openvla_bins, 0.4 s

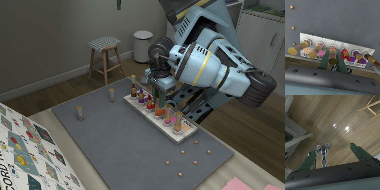R -146 -563 1398, -1 81 59, -6 -59 81, 110. L 60 25 831, 0 81 59, -62 -46 63, 23. Base. Camera 614, 0 -81 -59

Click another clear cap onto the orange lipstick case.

128 128 128 128 128 128 255 128 137 134 128 128 128 84 128 128 128
